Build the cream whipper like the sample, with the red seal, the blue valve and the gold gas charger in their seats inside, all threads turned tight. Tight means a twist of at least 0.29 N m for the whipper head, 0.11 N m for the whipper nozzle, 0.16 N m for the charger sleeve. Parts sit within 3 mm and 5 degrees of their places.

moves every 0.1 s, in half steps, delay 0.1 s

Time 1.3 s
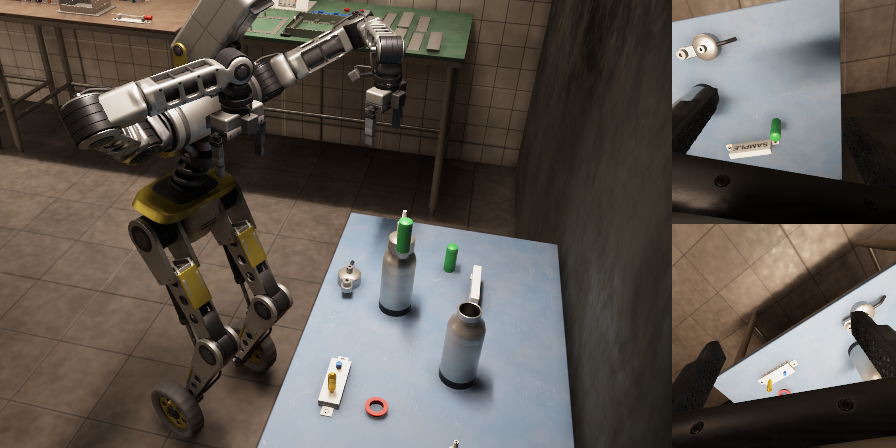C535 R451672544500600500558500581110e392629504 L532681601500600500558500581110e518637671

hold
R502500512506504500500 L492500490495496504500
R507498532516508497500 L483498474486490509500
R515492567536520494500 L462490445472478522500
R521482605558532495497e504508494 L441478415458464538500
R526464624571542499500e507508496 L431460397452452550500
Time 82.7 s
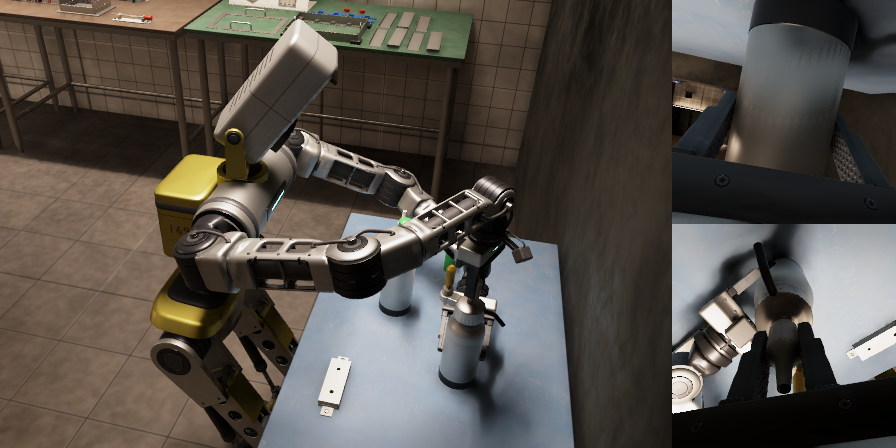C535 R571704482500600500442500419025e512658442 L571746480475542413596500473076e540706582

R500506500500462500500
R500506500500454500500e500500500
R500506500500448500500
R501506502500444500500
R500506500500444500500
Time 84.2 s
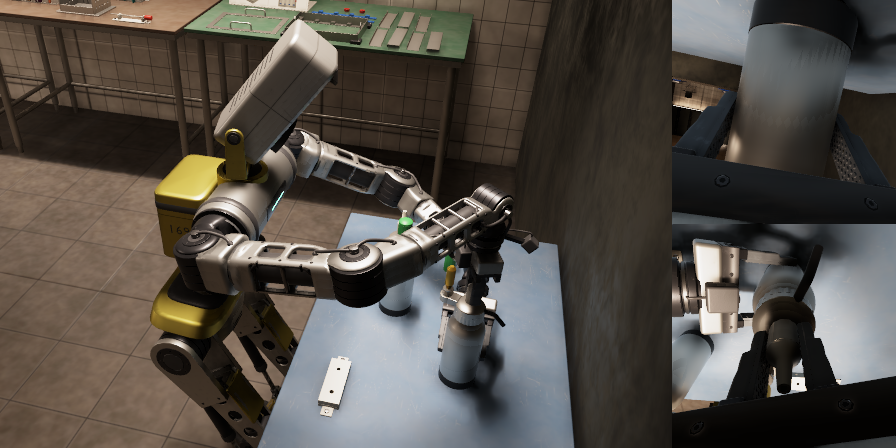C535 R571708482500600500511500401025e512662442 L571746480475542413596500473076e540706582

R501508497500508500500e500494500
R501504497500546500500
R499502498500588500500
R499502498500610500500 L498502501500500500500
R499502498500614500500e498490501
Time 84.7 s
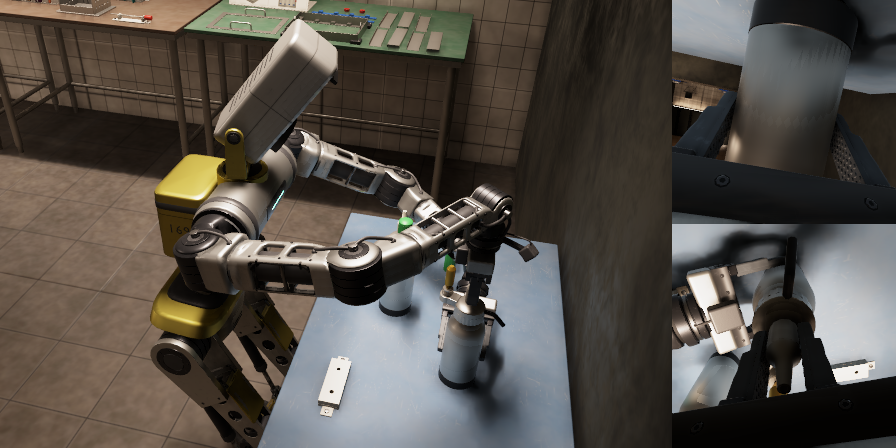C535 R571708482500600500458500409025e512661441 L571746480476542413596500473076e540706582

R500502500500614500500
R500502500500614500500
R502502499500614500500e499490503
R501500497500614500500
R499500498500614500500
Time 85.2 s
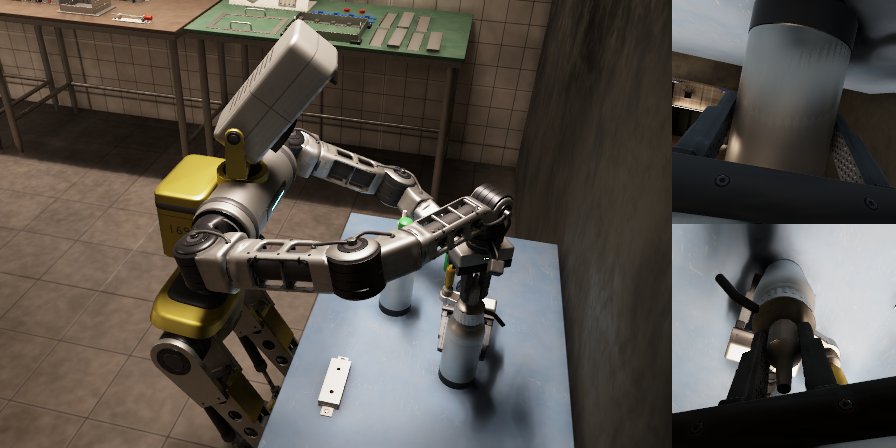C535 R571708482500600500400500491025e511658442 L570746480476542413596500473076e540706583

R499500498500614500500e498490501
R500500500500614500500
R500502500500614500500e499488504
R500502500500614500500
R500500500500612500500 L500500500
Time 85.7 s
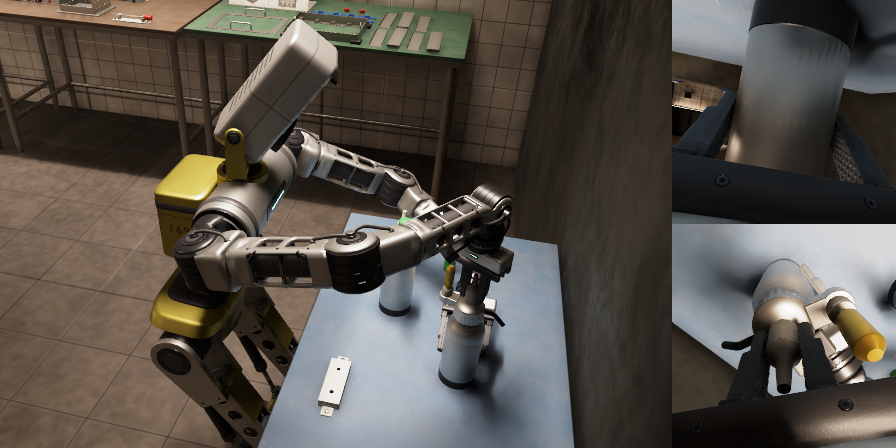C535 R571708482500600500443500582025e511656442 L570746480476542413596500473076e540706583

R500500500500612500500e498488505
R500500500500614500500
R500500500500614500500e498486505
R502500499500614500500
R500500500500614500500e498486507
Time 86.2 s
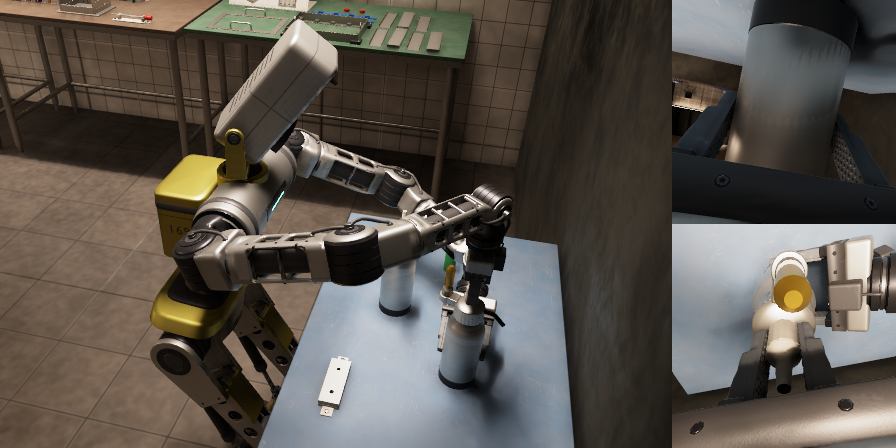C535 R571708482500600500543500590025e510653443 L571746480476542413596500473076e540706582

R500500500500612500500
R500500500500612500500e496484508
R502500499500614500500
R502500499500614500500
R502500499500614500500e497484510
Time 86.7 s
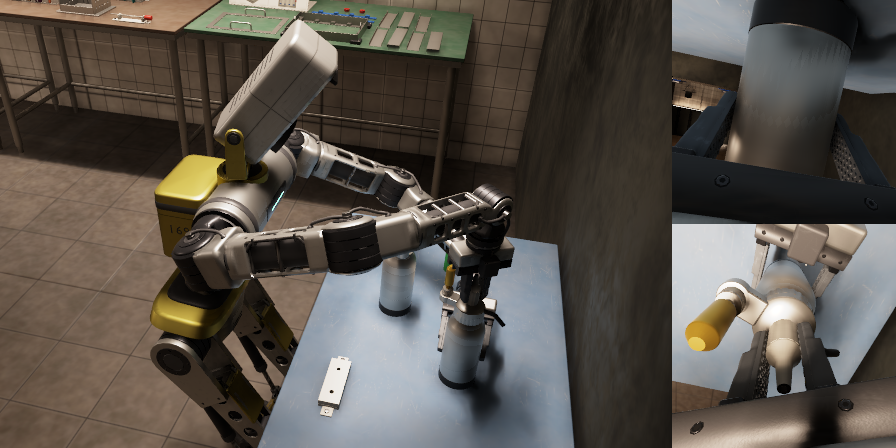C535 R571708482500600500600500508025e509649445 L571746480476542413596500473076e540706582

R500500500500614500500
R500500500500606500500
R500500500500566500500
R502500499500524500500
hold
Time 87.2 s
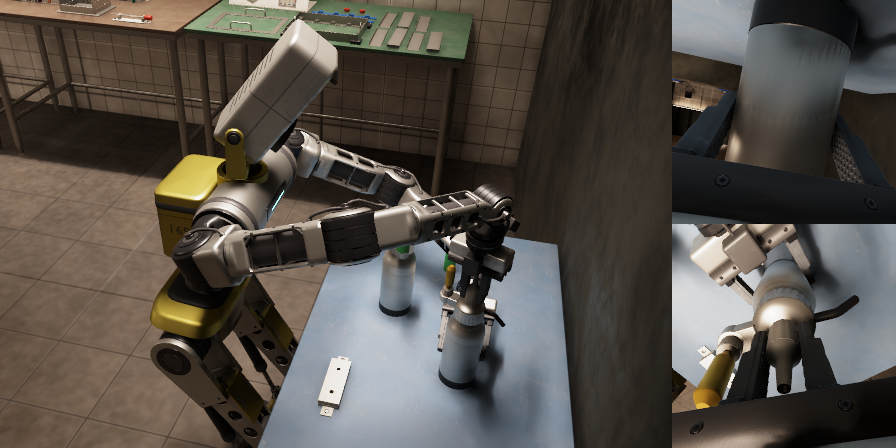C535 R571708482500600500580500441025e509647447 L571746480475542413596500473076e540706582

hold
R500500500500500500512
hold
hold
hold
R500502500500492500500
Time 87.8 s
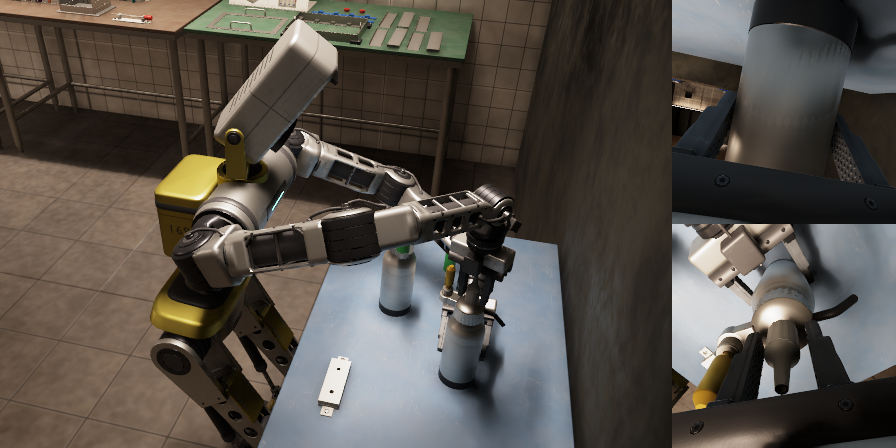C535 R571708482500600500580500440037e509647447 L571746480476542413596500473076e540706583

R500502500500452500500e499502498
R499502498500410500500
R498502501500388500500
R500502500500384500500e503516490
R500500500500384500500
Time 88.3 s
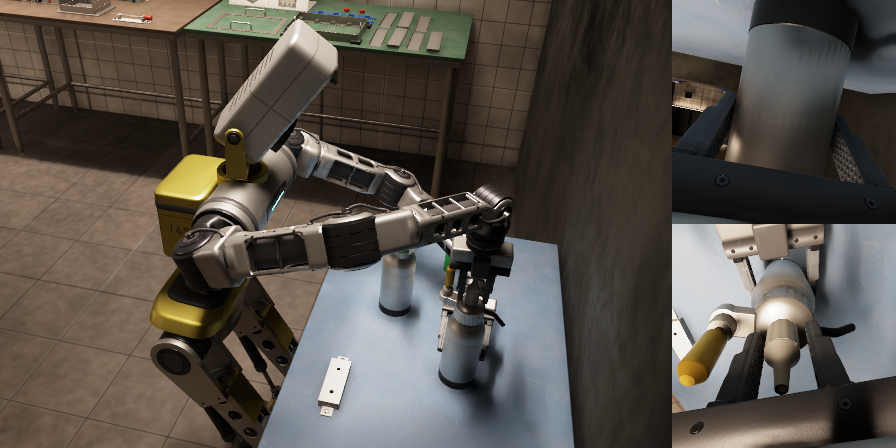C535 R571709482500600500600500503037e510650445 L571746480476542413596500473076e540706583

R500500500500386500500e502510495
R499500498500386500500
R500498500500384500500
R500500500500384500500e502512495
R500502500500384500500
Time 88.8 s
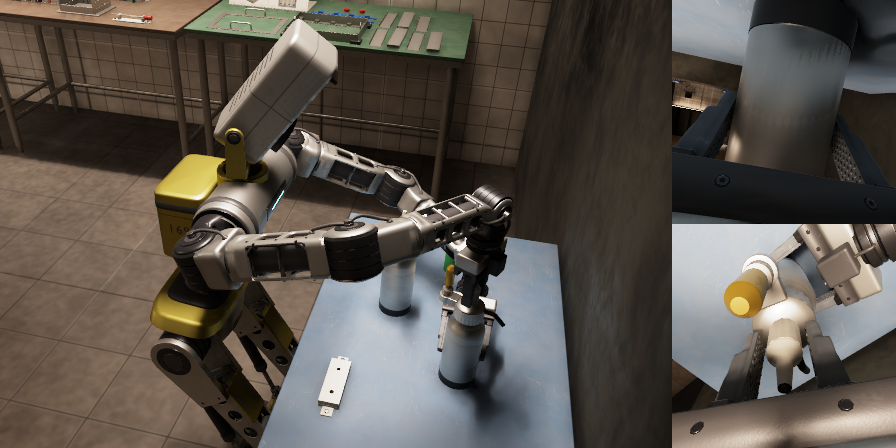C535 R571708482500600500546500589037e510653443 L571746480476542413596500473076e540706582

R500500500500384500500
R500500500500384500500e501510497
R500500500500384500500
R500500500500384500500
R500500500500384500500e501508497
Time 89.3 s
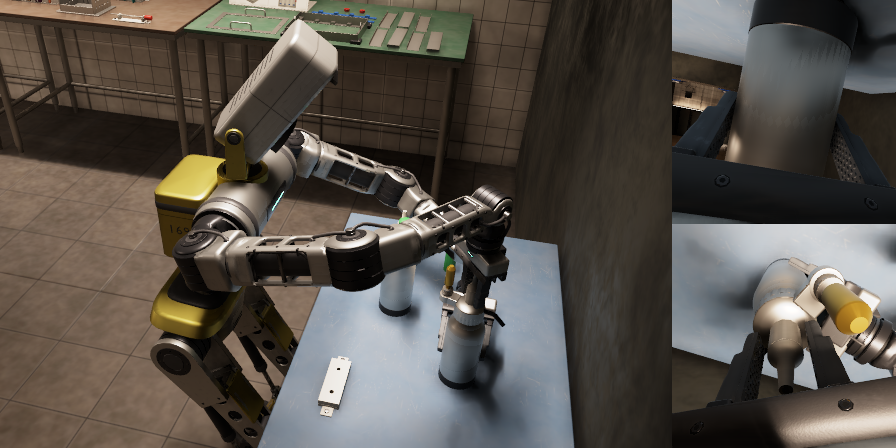C535 R571709482500600500444500583037e511657442 L571746480476542413596500473076e540706583

R500500500500386500500
R500500500500386500500
R500500500500384500500e502506499
R500500500500384500500
R500500500500384500500
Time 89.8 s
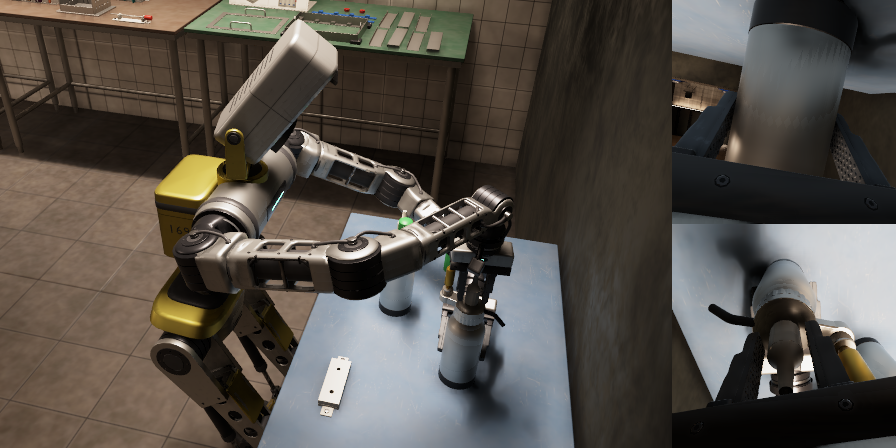C535 R571708482500600500400500491037e512659442 L571746480476542413596500473076e540706583

R500502500500384500500e499508496
R500500500500392500500
R500500500500432500500
R500500500500474500463
hold
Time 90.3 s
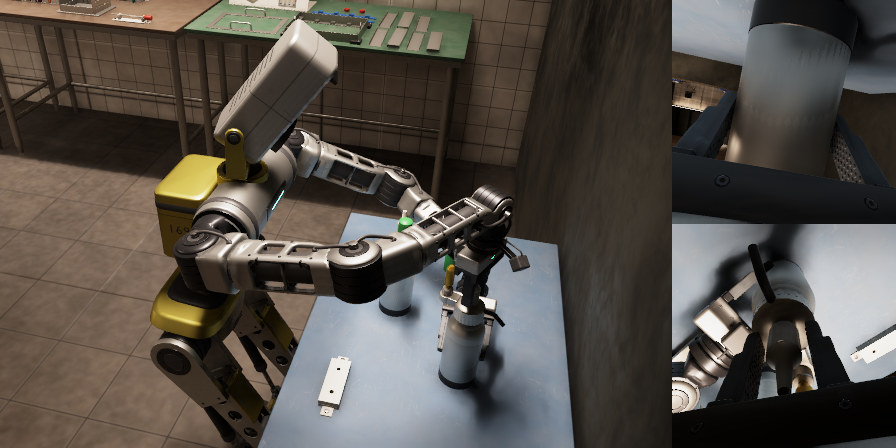C535 R571709482499600500440500420037e512660442 L571746480476542413596500473076e540706583

hold
hold
R500500500500510500500
R500500500500550500500
R500500500500592500500e496490499
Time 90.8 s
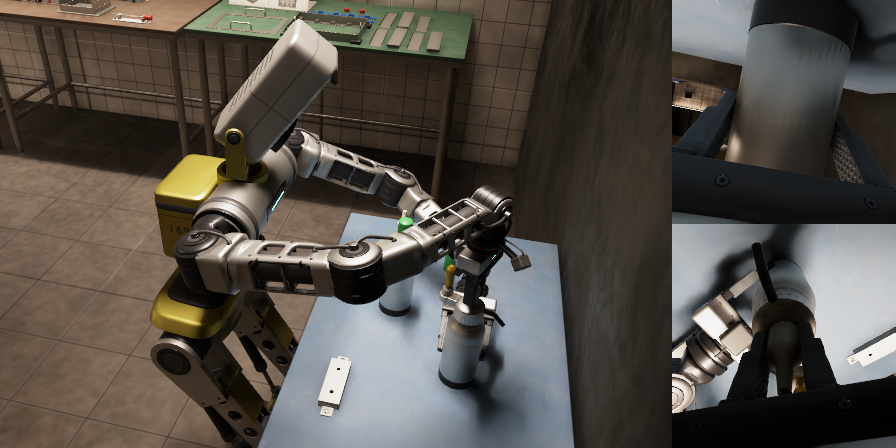C535 R571709482499600500435500424025e512660442 L571746480475542413596500473076e540706582

R500500500499612498500
R500500500500618500500
R500500500500618500500e496486501
R500500500500618500500
R500500500500618500500
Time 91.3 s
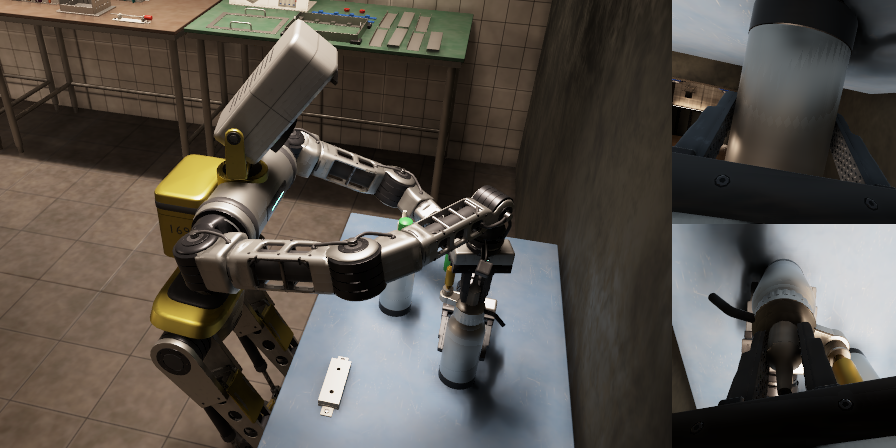C535 R571709482500600500401499517025e511657442 L571746480475542413596500473076e540706582

R502500499500618500500
R502500499500618500500e498486505
R502500499498620501500
R500500500498620501500
R500500500497618499500e497486503
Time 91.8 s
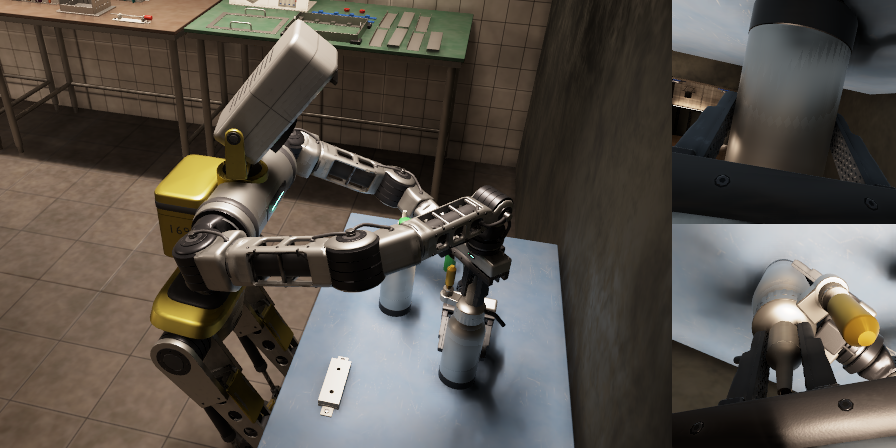C535 R571709482499600500470500596025e511655443 L571746480475542413596500473076e540706582

R499500498499618498500
R501500497500618500500
R501500497500618500500e499486509
R502500499498618501500
R500500500498618501500
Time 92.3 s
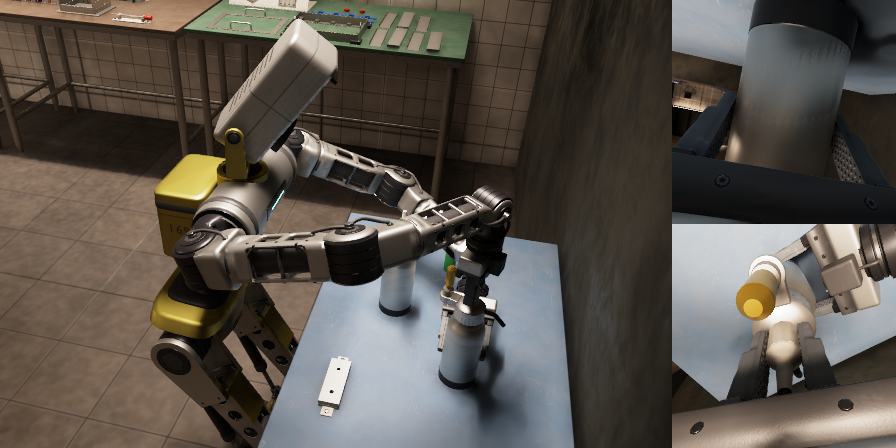C535 R571709482500600500571500570025e510652444 L571746480476542413596500473076e540706582

R501500497500618500500e496482508
R499500498500620500500
R500500500500620500500
R500500500498618501500e496484512
R499500498500610500512
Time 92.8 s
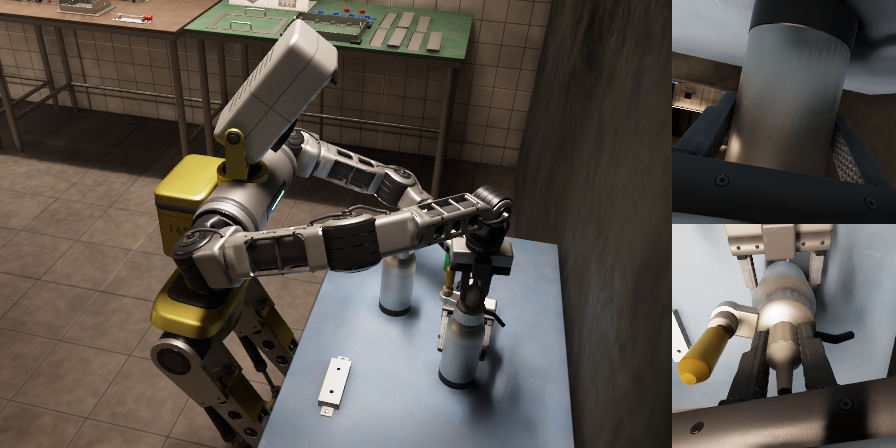C535 R571709482500600500595500469025e509647446 L571746480476542413596500473076e540706582

R499500498500570500500
hold
hold
R501500502500500500500
hold
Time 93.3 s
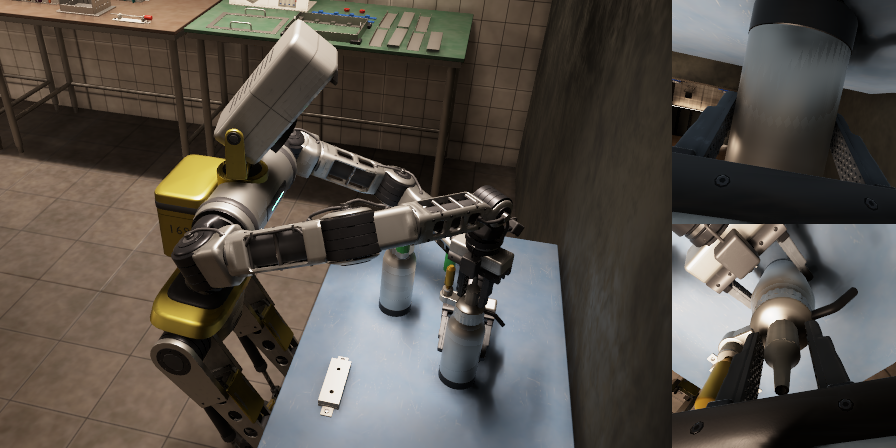C535 R571709482500600500574500433037e509646447 L571746480476542413596500473076e540706583

R500500500
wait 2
R500500500500452500500
R498500501500404500500e502508495
R498500501500386500500
R501500502500386500500
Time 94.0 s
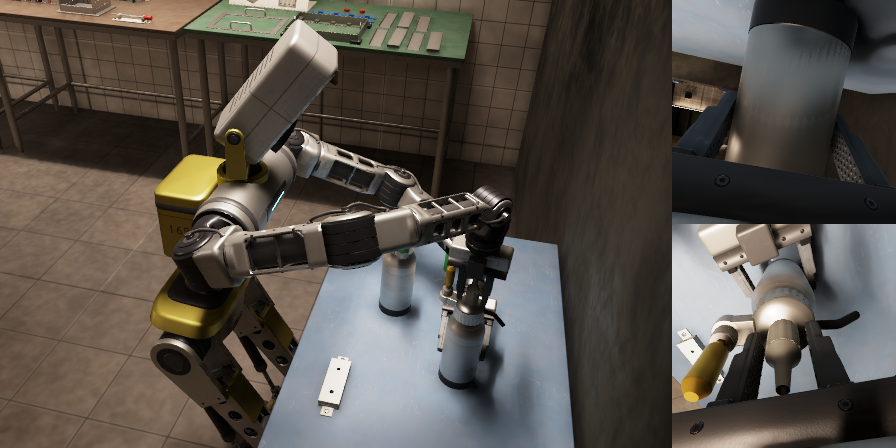C535 R571709482500600500598500482037e509648445 L571746480476542413596500473076e540706583

R500500500500384500500e506514494
R500500500500384500500
R500500500500384500500
R499502498500384500500e502512495
R500500500500384500500
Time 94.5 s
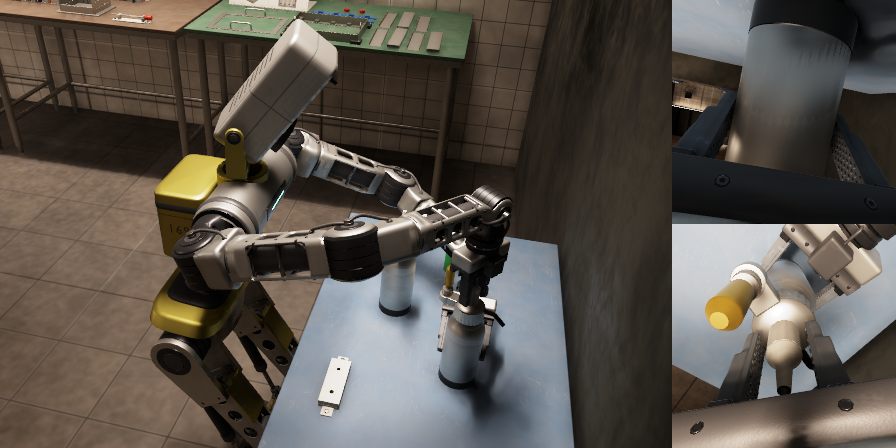C535 R571709482500600500563500578037e510652443 L571746480476542413596500473076e540706583

R500498500500384500500
R500500500500386500500e503510497
R500502500500386500500
R500500500500384500500
R500500500500384500500e504510499
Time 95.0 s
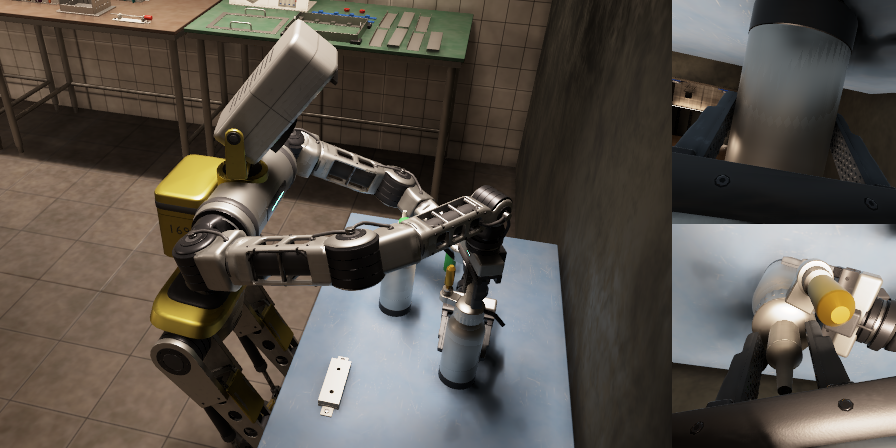C535 R571709482500600500462500593037e511656442 L571746480476542413596500473076e540706583

R500500500500384500500
R500500500500384500500
R499500498500384500500e501508497
R500500500500384500500
R500500500499384498500
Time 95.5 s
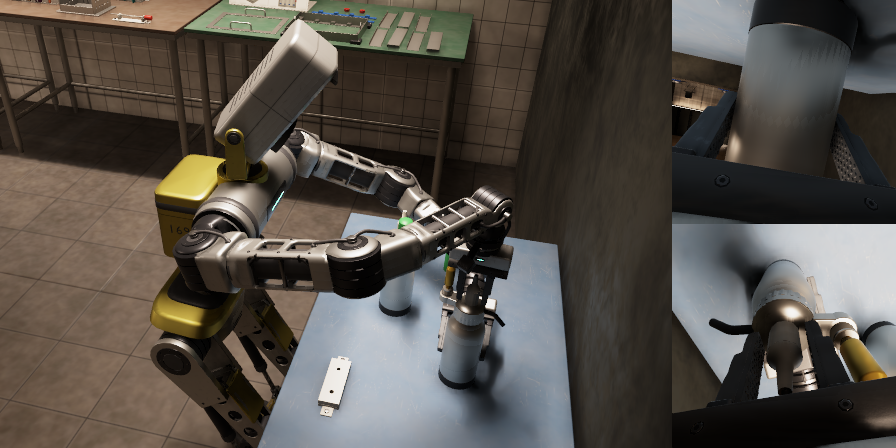C535 R571709482500600500401500511037e511658442 L571746480476542413596500473076e540706583

R500502500500384500500e502506499
R500500500500384500500
R501498502500392500500
R500500500500432500500
R500500500500476500463
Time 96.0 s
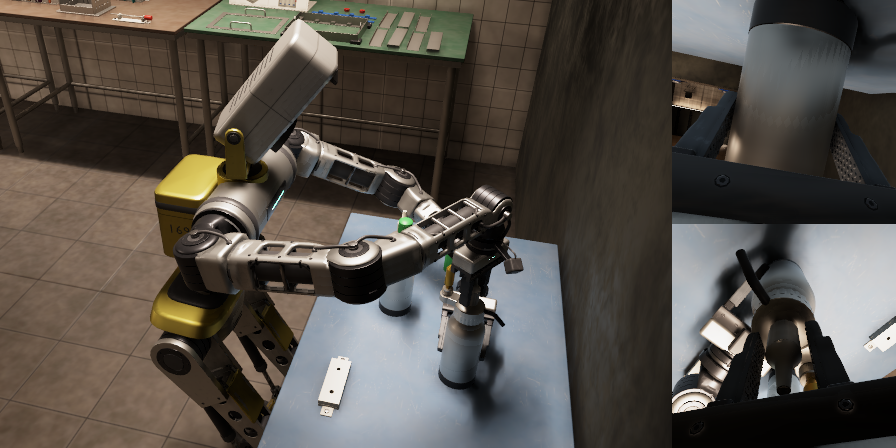C535 R571709482500600500432500427037e512661441 L571746480476542413596500473076e540706583

hold
hold
hold
R500500500500508500500
R500500500500548500500e496490499
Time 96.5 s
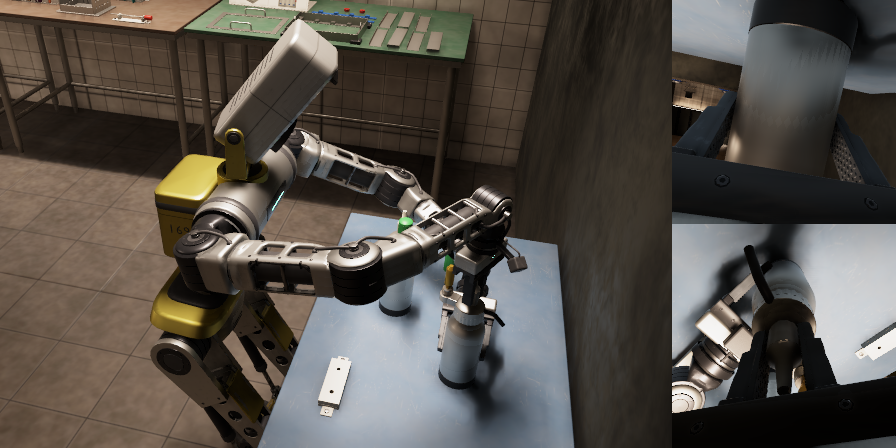C535 R571709482500600500431500427025e512661441 L571746480475542413596500473076e540706583

R500500500500590500500
R500500500500610500500
R500500500500616500500e499490503
R500500500500616500500
R500500500500616500500
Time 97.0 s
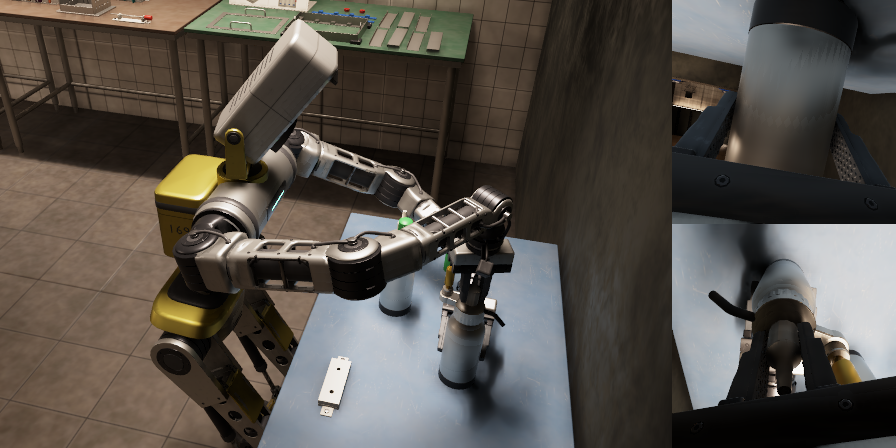C535 R571709482500600500401500514025e511658442 L571746480475542413596500473076e540706582

R500500500500616500500e496490501
R500500500500616500500
R500500500500616500500
R500500500500616500500e497486503
R500500500500616500500
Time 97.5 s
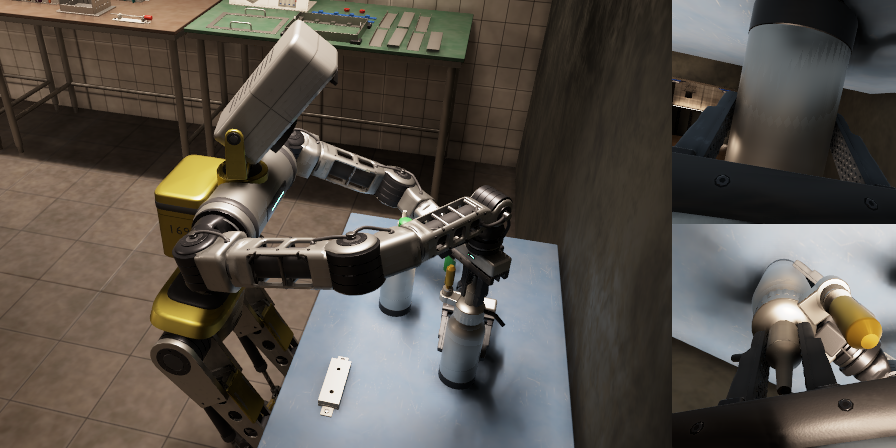C535 R571709482500600500465500594025e511656442 L571746480475542413596500473076e540706583

R500500500500616500500
R499500498500616500500e497486503
R499500498500616500500
R500500500500616500500
R500500500498616501500e499486509
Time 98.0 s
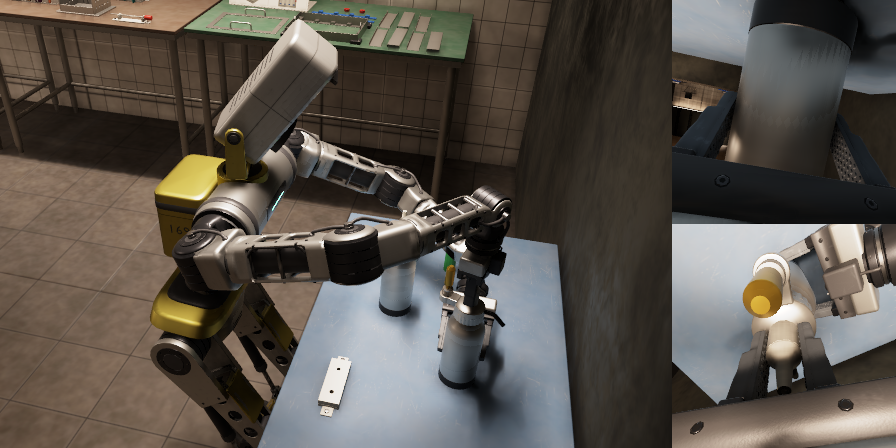C535 R571709482500600500566500575025e510653443 L570746480476542413596500473076e540706582

R500500500500616500500
R499500498500616500500e499484509
R499500498500616500500
R500500500500614500500e495482510
R500500500500614500500
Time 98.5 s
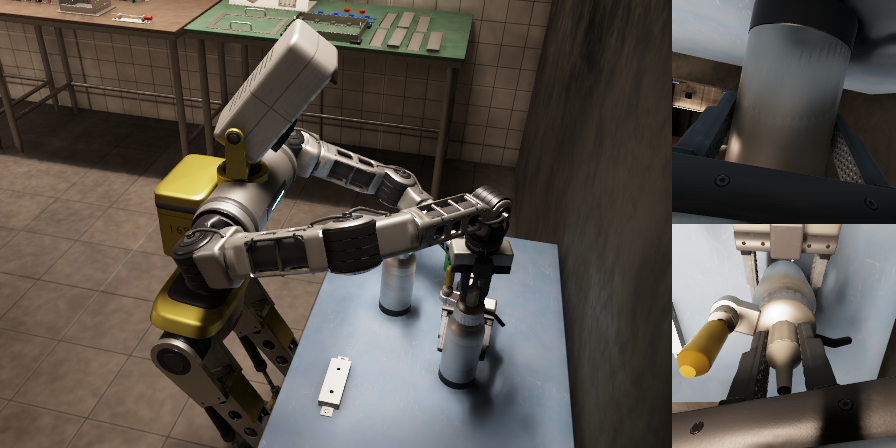C535 R571709482500600500598500479025e509648445 L570746480476542413596500473076e540706582

R500500500500608500512
R500500500500570500500
hold
R500500500
hold
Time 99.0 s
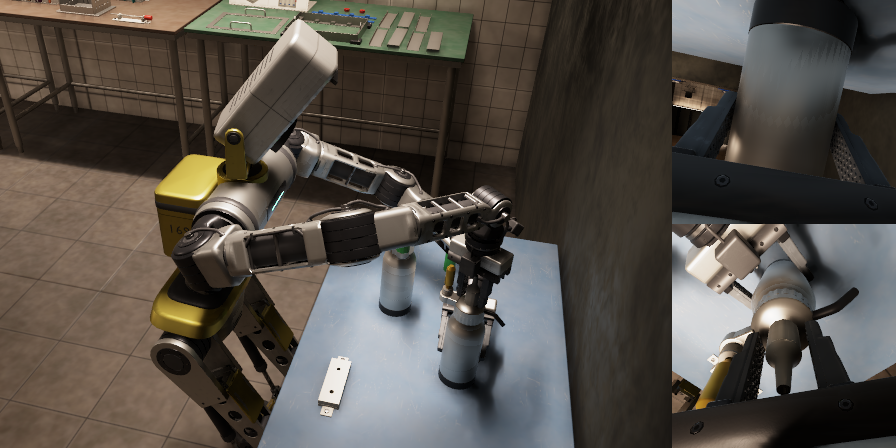C535 R571709482500600500574500433037e509647446 L571746480476542413596500473076e540706583

hold
R500500500500452500500e502502499
R500500500500406500500
R499500498500386500500
R499502498500384500500e504514492
R500500500500384500500
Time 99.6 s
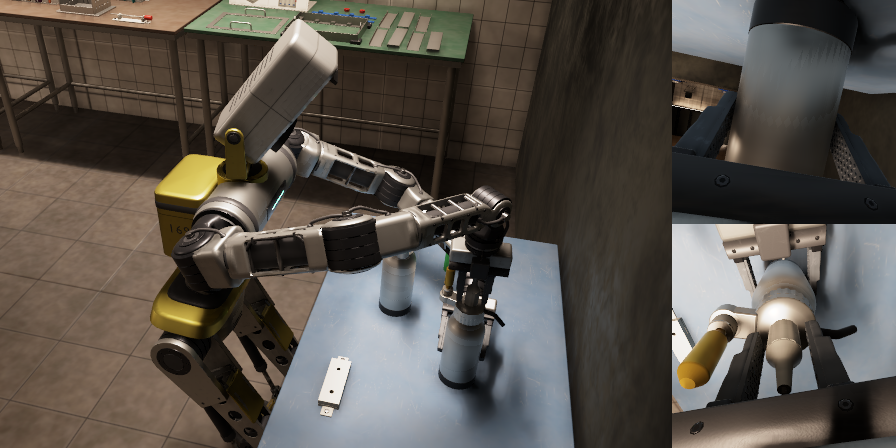C535 R571709482500600500600500503037e509649444 L571746480475542413596500473076e540706583

R500500500498384501500
R500500500500384500500e504514494
R500500500500386500500
R498500501500386500500
R500500500500384500500e504510499
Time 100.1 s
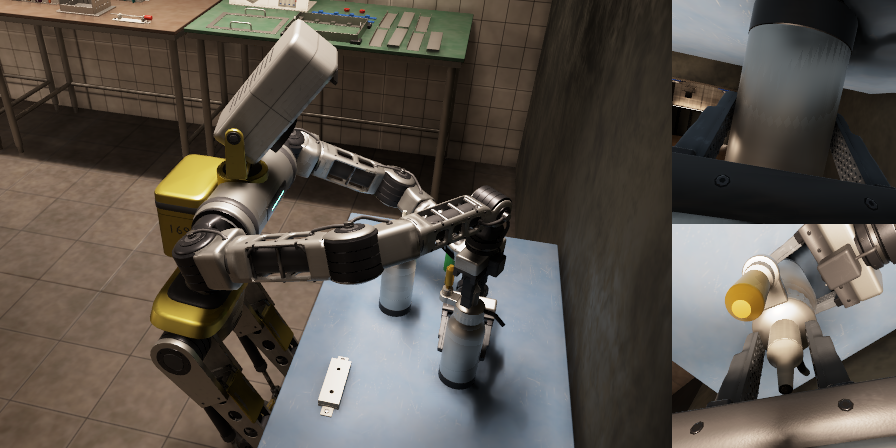C535 R571709482500600500545500589037e510654443 L571746480476542413596500473076e540706583

R500500500500384500500
R500500500500384500500
R500502500500384500500e504510499
R500500500500384500500
R500500500500384500500
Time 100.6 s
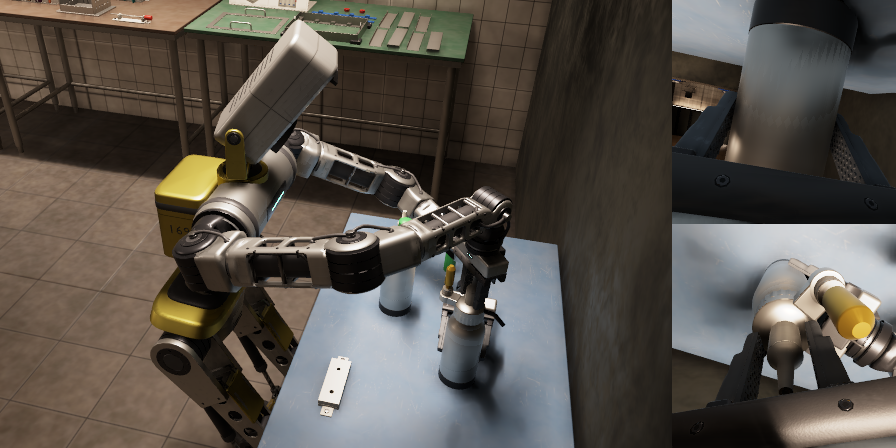C535 R571709482500600500443500582037e511656442 L571746480476542413596500473076e540706583

R500500500500384500500e501508497
R500500500500384500500
R500500500499384498500
R500502500500386500500e502508499
R500500500500386500500
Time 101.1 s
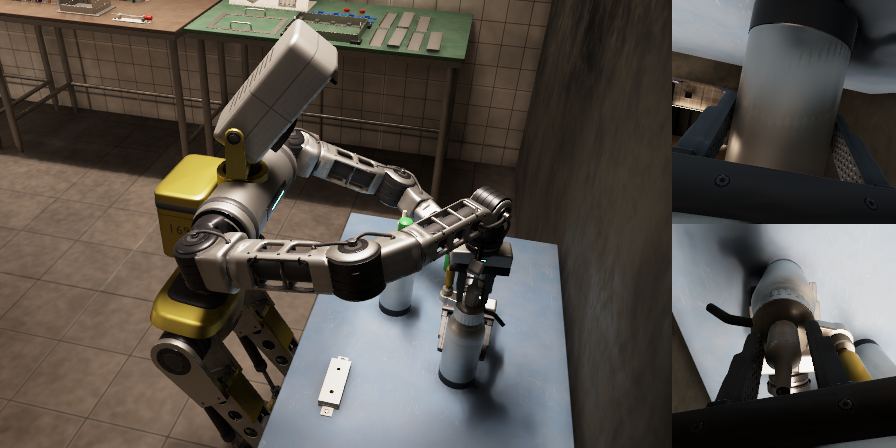C535 R571709482500600500401500490037e512659441 L571746480476542413596500473076e540706583

R500498500500384500500
R499500498500392500500e502506499
R500500500499432498500
R500500500499474498463
hold
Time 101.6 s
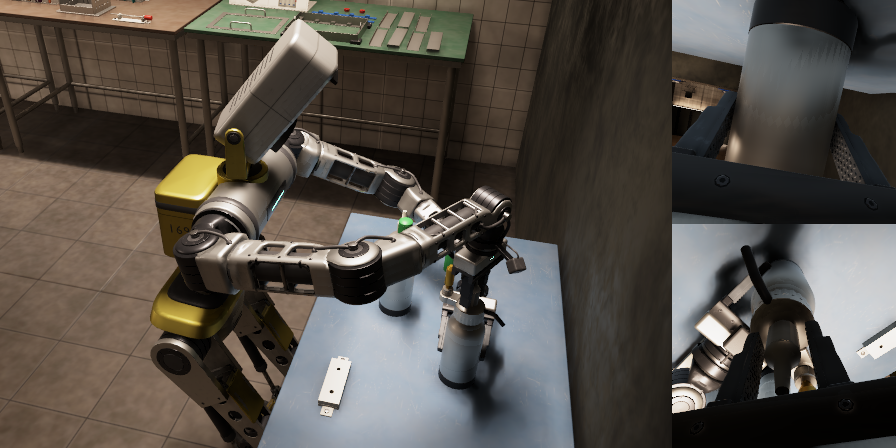C535 R571709482500600500433500426037e512660441 L571746480476542413596500473076e540706583

R500500500
hold
R500500500500508500500
R500500500500548500500
R500500500500592500500
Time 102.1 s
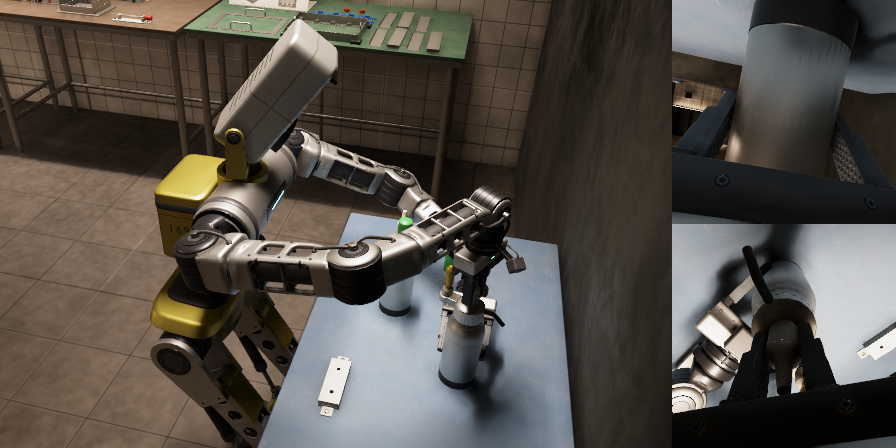C535 R571709482500600500429500430024e512660441 L570746480475542413596500473076e540706582

R500500500500614500500e499490503
R500500500500618500500
R500500500500618500500e497486503
R500500500500618500500
R500500500500618500500
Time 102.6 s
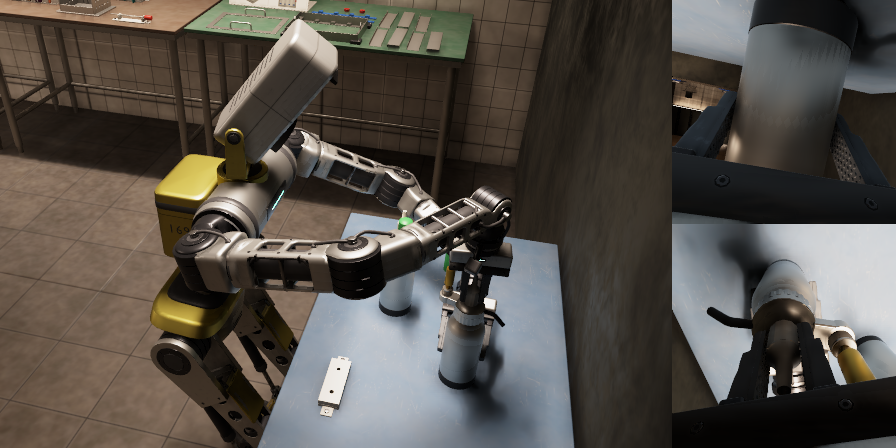C535 R571709482500600500407500537024e511658442 L570746480475542413596500473076e540706582

R500500500500618500500e499490503
R500500500500618500500
R500500500500618500500e497486503
R500500500500618500500
R500500500500618500500
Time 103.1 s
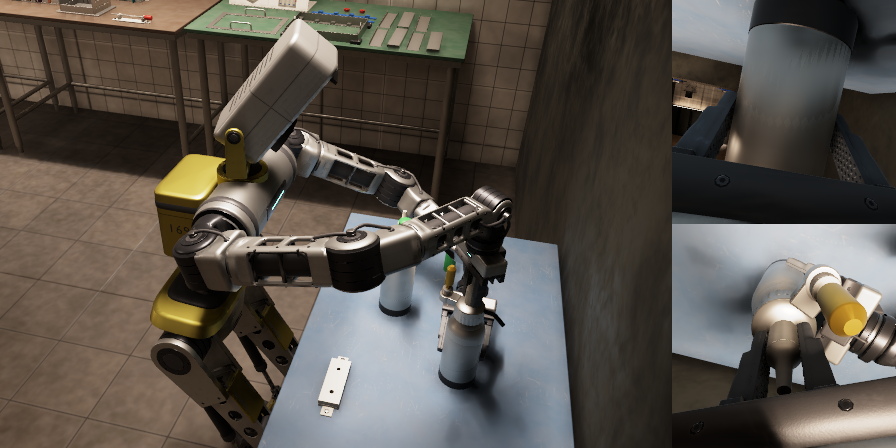C535 R571709482500600500490500599024e511655443 L570746480475542413596500473076e540706582

R500500500500618500500e495486504
R500500500500618500500
R500500500500618500500
R500500500498618501500e496486506
R499500498500618500500
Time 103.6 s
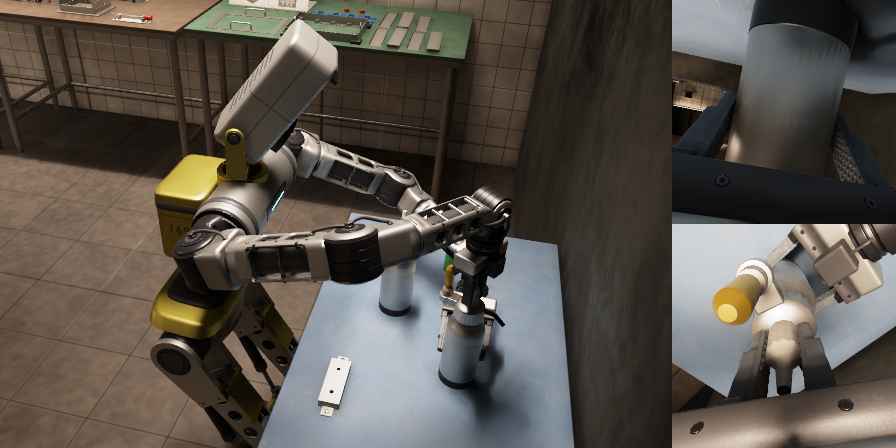C535 R571709482500600500584500555024e510652444 L570746480475542413596500473076e540706583

R499500498500616500500e496482508
R499500498498606501500
R500500500498592501500
R500500500498578501500
R499500498500564500500
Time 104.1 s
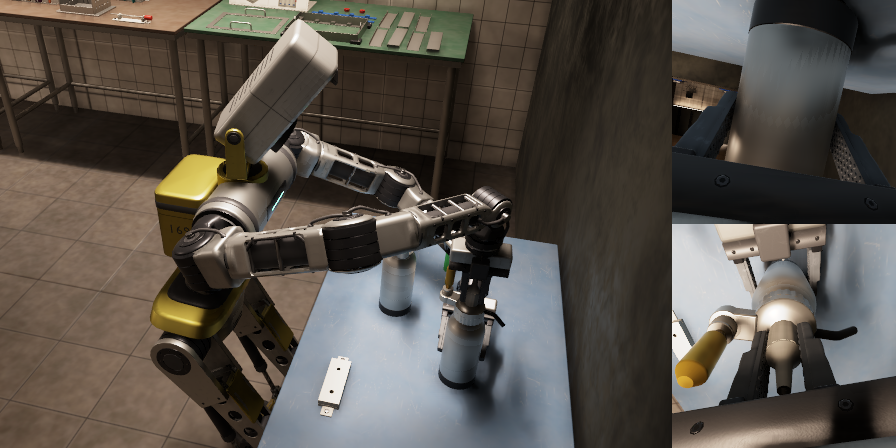C535 R571709482500600500595500468024e509649445 L570746480475542413596500472076e540706582

R500500500500548500500e498488507
R500500500500534500500
R501500502500520500500
hold
R500500500500506500500
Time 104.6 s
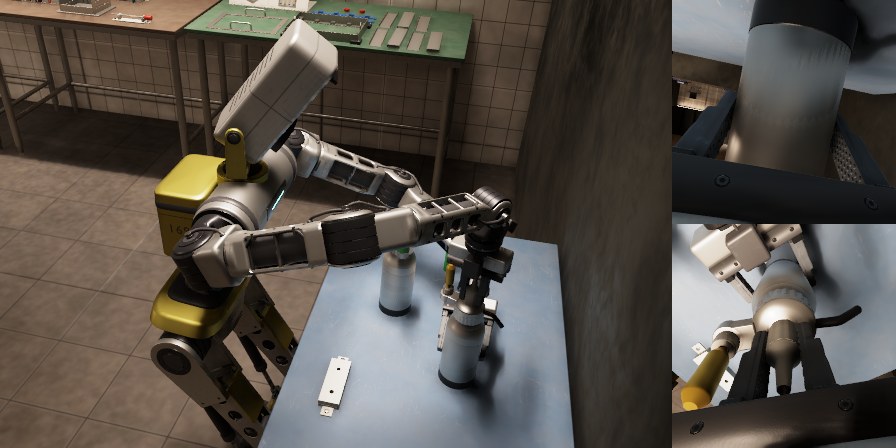C535 R571709482500600500584500446024e509647446 L570746480474542413596500471076e540706582

hold
R500500500500506500513
hold
hold
hold
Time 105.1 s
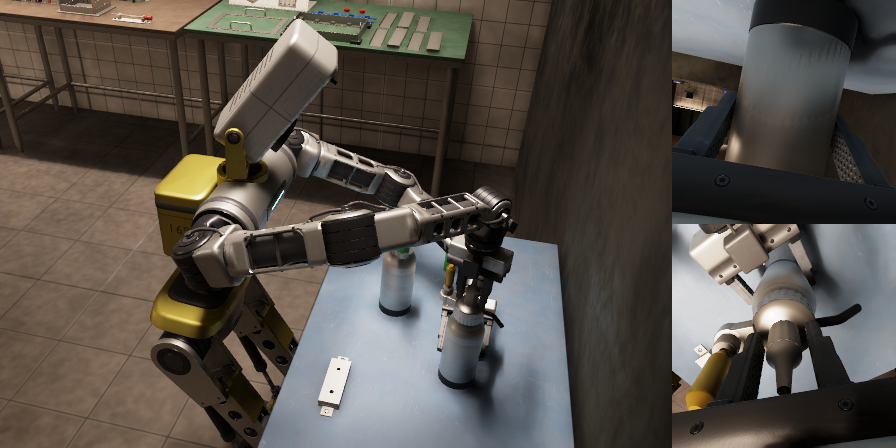C535 R571709482500600500583500444037e509647446 L570746480475542413596500473076e540706582

hold
hold
L500500500500500500532
hold
L500502500
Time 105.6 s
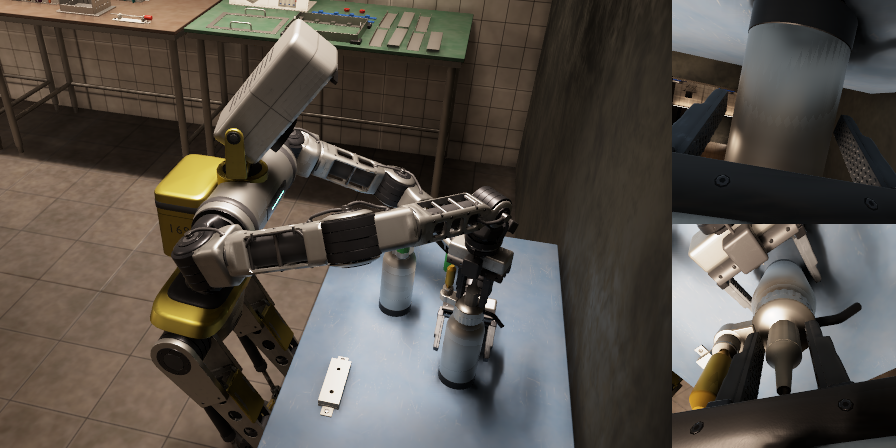C535 R571709482500600500583500444037e509647446 L570746480475542413596500473108e540706582

hold
hold
hold
R500496500
R500478500
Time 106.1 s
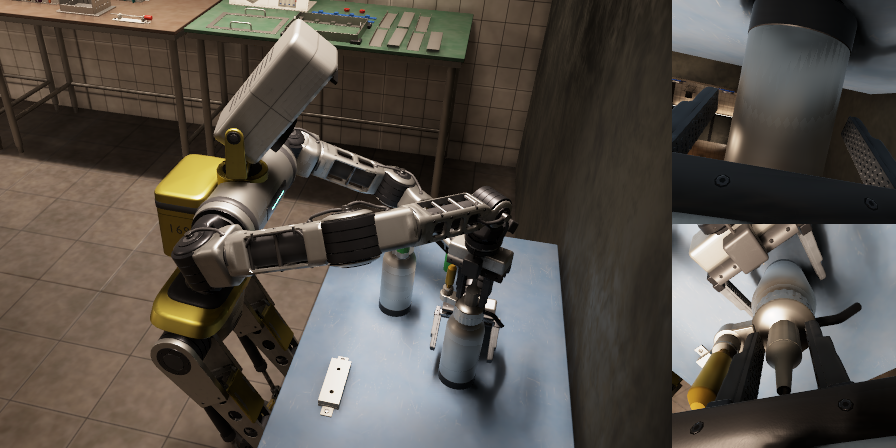C535 R571709482500600500583500444037e509647446 L570746480475542413596500473108e540706582

R500456500
R500426500
R497412497499494498509 L501498502
R485442482502468487500e467466465 L505494513
R472490467505438473511e444476411 L507488525
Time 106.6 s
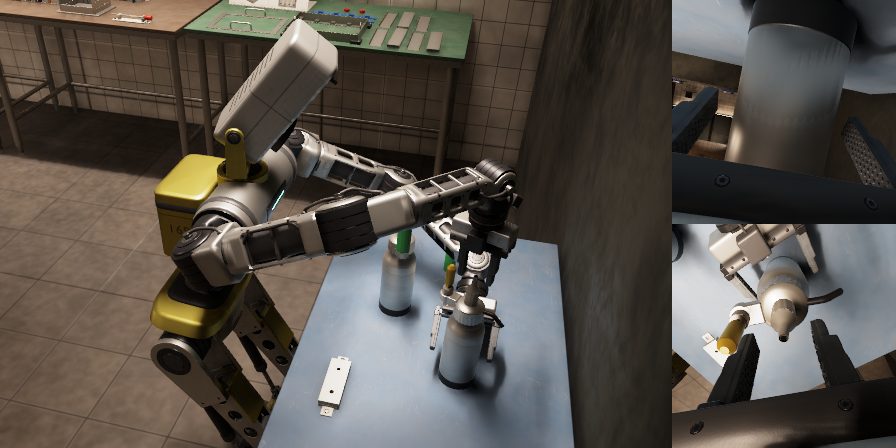C535 R570693481504600500588497452046e505640445 L571745481475542413596500473108e540706583

R462530456502422463500 L512478540
R457554456496416459500 L517472555
R455566454491412455511 L519472580508500499493e500464561
R451572451483408451500 L516478609524500496500e498442579
R450574452473408446510 L513484631540498493486e493428585
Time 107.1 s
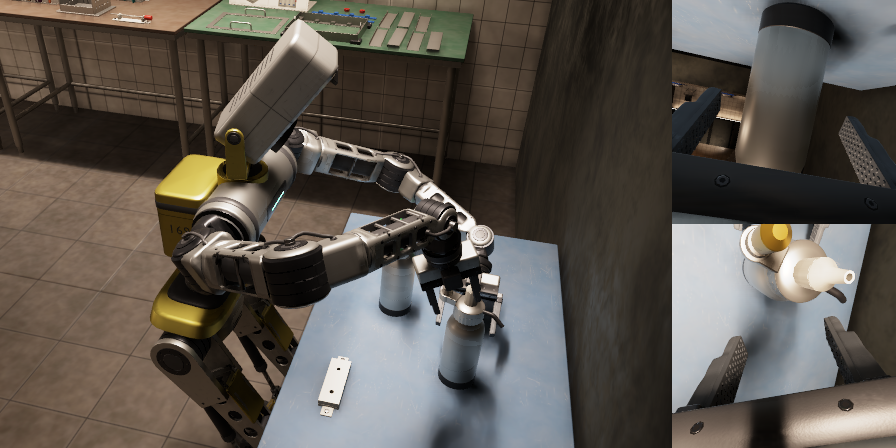C535 R559706468539591512587460528068e484647413 L575739500476549416596501473101e540698598

R448574454467412442500 L510496640551498489500e486422581
R453574463461416442511 L507502644557498489488e486422564
R462570475454422440500e418594448 L507502642559498488500e481430555
R476562491452432440511e436606463 L508502635557496487489e482442546
R492554507451444445500e464600481 L507502625551496489500e481454536
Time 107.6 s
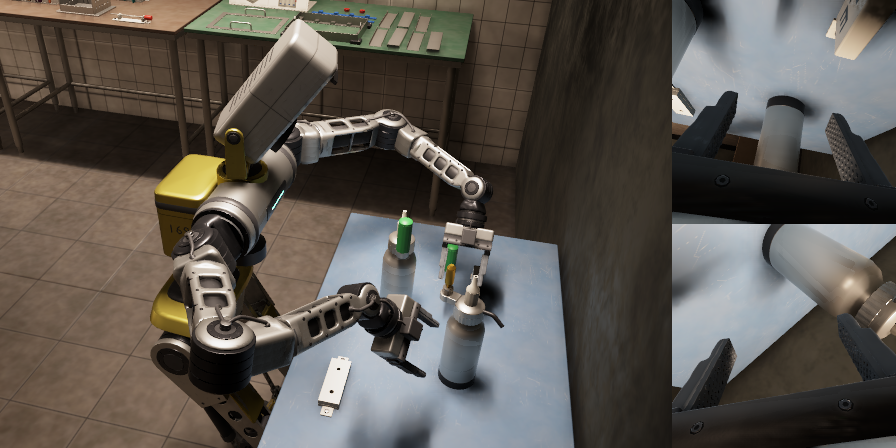C535 R548725460570567524514454588100e461670396 L577739537486585450597502477067e535680615

R503548522452452447507 L506500616547498490490
R519546549453460451500 L508500622549498489500
R538540580454466452500 L509498630554498486495
R546530579467476465500 L508496614547496488500e479472524
R544520553485488480500 L506496585535498492500
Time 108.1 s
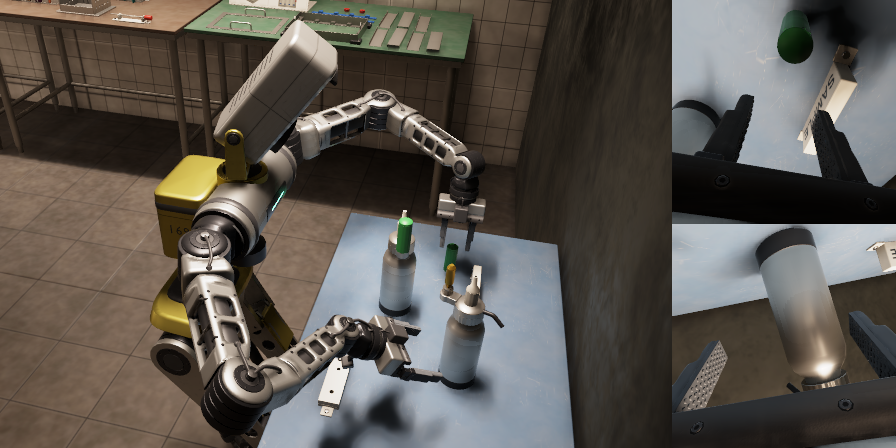C535 R553736473584546529471494595107e468685398 L579738567497599488598501480052e530673622

R529510524 L504496547521500495500
R513506506
hold
hold
L500502500
